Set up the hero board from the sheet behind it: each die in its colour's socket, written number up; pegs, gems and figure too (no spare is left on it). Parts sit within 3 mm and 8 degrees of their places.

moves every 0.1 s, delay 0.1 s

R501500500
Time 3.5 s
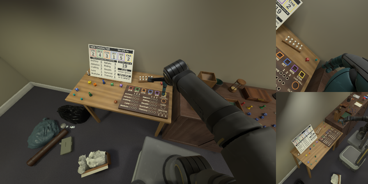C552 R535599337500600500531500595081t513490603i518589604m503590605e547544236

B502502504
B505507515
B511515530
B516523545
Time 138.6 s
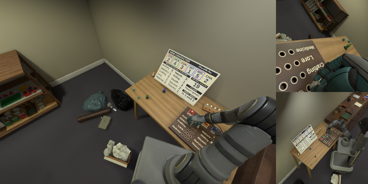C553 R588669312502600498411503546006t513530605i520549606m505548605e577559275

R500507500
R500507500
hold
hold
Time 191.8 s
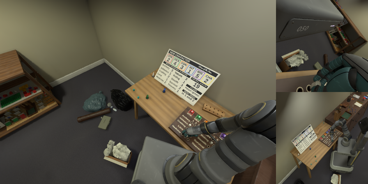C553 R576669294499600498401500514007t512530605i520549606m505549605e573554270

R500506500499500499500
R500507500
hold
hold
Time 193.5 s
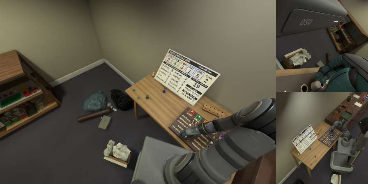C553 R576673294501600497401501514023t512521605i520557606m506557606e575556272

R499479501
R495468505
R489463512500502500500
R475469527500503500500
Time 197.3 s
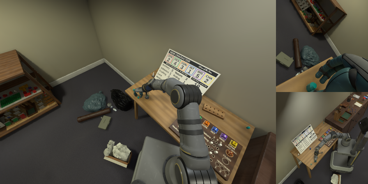C553 R500675373500600500411500547024t512521605i520557605m506557606e543579305

hold
hold
hold
Rt501505499i500498500m500496499
Rt501507499i500496500m500494499
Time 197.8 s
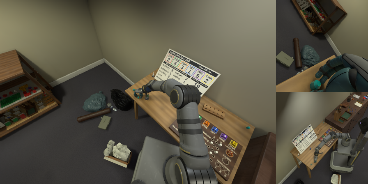C553 R500678373500600500412500547024t512521605i520557605m506557606e543581306

hold
Rt500504500i500496500m500495500
Rt500503500i500496500m500496500
Rt500501500i500496500m500498500
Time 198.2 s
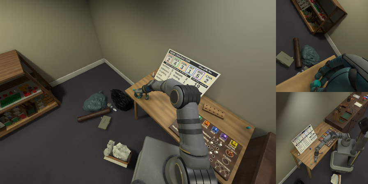C553 R500678373500600500412500547012t513527604i520553605m506551605e543581306

Rt500498500i500496500m500501500
Rt500501500i499500500m500499500
Rt500506498i499499499m500497499
Ri500500499m500497499
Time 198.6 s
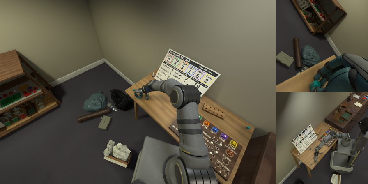C553 R500678373500600500412500547012t513526605i520551605m506550605e543581306

Rt500505499i500499500
R500492500
R501483499
R502468499
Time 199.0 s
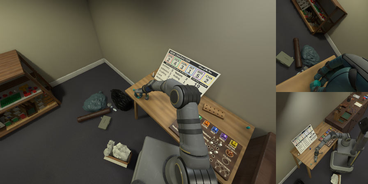C553 R500677373500600500412500547010t513528604i520551605m506550605e543580305

R506457497500501500500
R521454488500503500500
R539459477500506500500e522459470
R558473467500509500500i500498499
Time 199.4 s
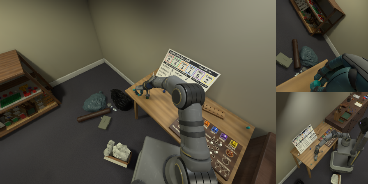C553 R503664371500600500412500548010t513528605i520551605m506550605e545569299

R568486460500510500500t500505499
R573496456500511500500t500506498i500497499m499497499
R574499454499511500500
R574500453499511500500
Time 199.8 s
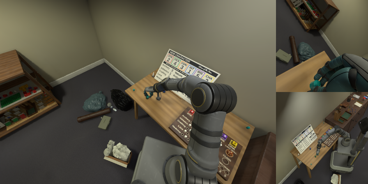C553 R524659359500600501418500558010t513528604i520551605m505550605e556559287

R572500451499511500500
R571501449499511500500
R569501447499511500500
R567500445500512500500
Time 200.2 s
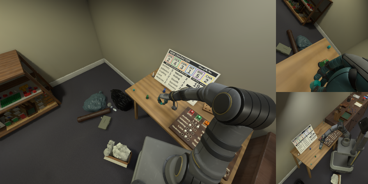C553 R547659343500600500426500567009t513529604i521551605m505550605e562553276

R565500443500512500500
R563500440500512500500
R560501438499512500500
R557500436499512500500
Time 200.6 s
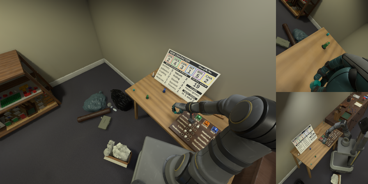C553 R568659325500600501436499577009t513529604i521551605m505550605e563549266

R555500434499512500500
R552500431499512500500
R550501429499512500500
R546501427499512500500e511500479
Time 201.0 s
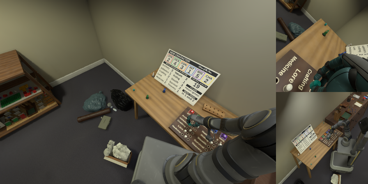C553 R584659306500600501446499584009t513529604i521551605m505550605e565548261

R545500426499512500500
R542500425499512500500
R540501425498512500500
R536505428498512500500
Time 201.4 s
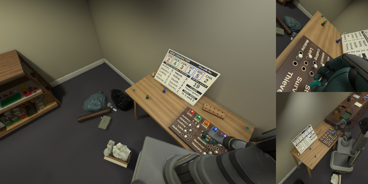C553 R600659280500600501459499591009t513529604i521551605m505550605e570549253

R532510434498510500500
R524520451499508500500
R516528469
R508530485
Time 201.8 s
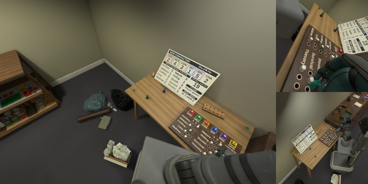C553 R610663260499600500470500595009t513529604i521551605m505550605e580553250

R503525494
R501515499
hold
R500502501
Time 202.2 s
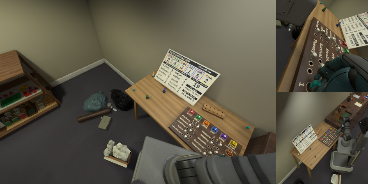C553 R611671257499600500471500596009t513529604i521551605m505550605e585557250

hold
hold
Rt501504499i499497499m500496499
hold
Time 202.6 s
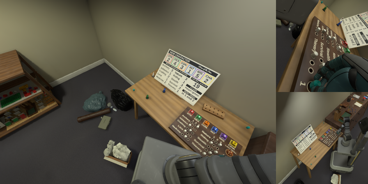C553 R611671257500600500471500596009t513529604i521551605m505549605e585557250

R500500501
hold
hold
R500501501499500499500
R500501501498500498500
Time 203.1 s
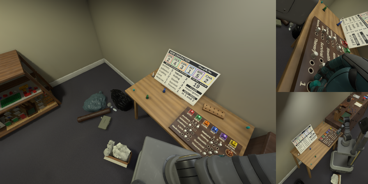C553 R611671257500600500471500596009t513528604i520551605m505549605e585557250

R500503501
R500504501498500498500
R500506501
R500506501
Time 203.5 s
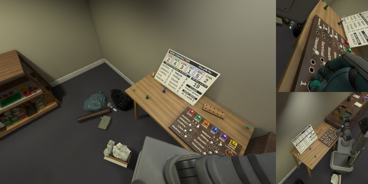C553 R611672257502600498471503596009t513528604i520551605m505549605e585557250

hold
Rt499505499m500498499
hold
hold
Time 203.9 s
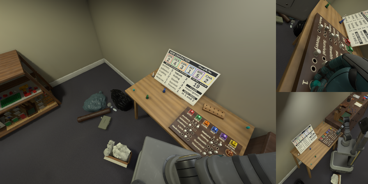C553 R611673258502600497471503596009t513528604i520551605m505549605e586558250

Rt500503499i500499499m500499499
Rt501500500i500501500m500499500
Rt501499500m500501500
Rt501498500i500502500m500502500
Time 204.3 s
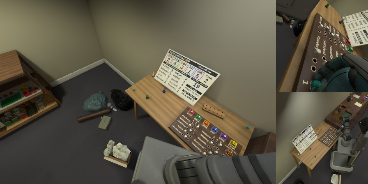C553 R611673258502600497471503596011t513527605i520551605m505549606e586558250

Rt500498500i500502500m500502500
Rt500497500i500503500m500503500
Rt500496500i500504500m500506500
hold
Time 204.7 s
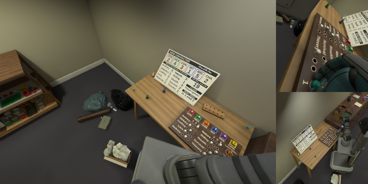C553 R611673258502600497471503596016t513525605i520554605m505552606e586557250

hold
hold
R500496501t500499500
R500489501
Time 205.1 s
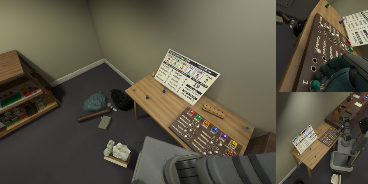C553 R611673258502600497471503596022t513522605i520557605m505557605e586557250

R503477502500501500500
R507465504500502500500
R519463513500507501500
R537470525500513501500e490494503
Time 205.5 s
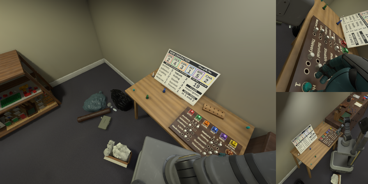C553 R613664259502600497473503596023t513522605i520557605m505557605e579553251

R554481536501519501500
R566491543501522500500
R570497546501524500500
R571499548501524500500
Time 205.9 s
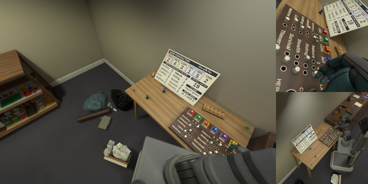C553 R631659271500600497495503600023t513522605i520557605m505557605e582555254

R572500547501525499500
R572500547501525499500
R572501547501525499500
R572501548502525499500
